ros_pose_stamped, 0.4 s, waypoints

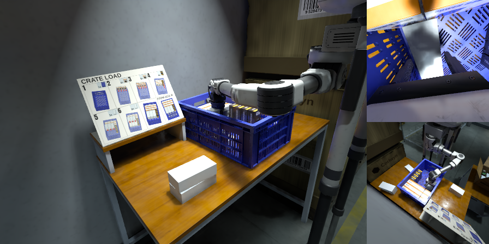R 583 236 899, 1 1 -100, 1 -100 -1, 80. Base. Camera -34 890 1327, 75 -54 -39, -61 -79 -9
pose: {position: {x: 0.5831, y: 0.2359, z: 0.8985}, orientation: {x: -1.000, y: -0.005, z: -0.003, w: 0.004}}
gripper: {position: 0.0799}
base: {forward: 0.0000, left: 0.0000, turn_left: 0.000}

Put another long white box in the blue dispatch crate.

pose: {position: {x: 0.6471, y: 0.1471, z: 1.0230}, orientation: {x: -0.975, y: -0.223, z: 0.000, w: 0.004}}
gripper: {position: 0.0959}
base: {forward: 0.0000, left: 0.0002, turn_left: 0.000}
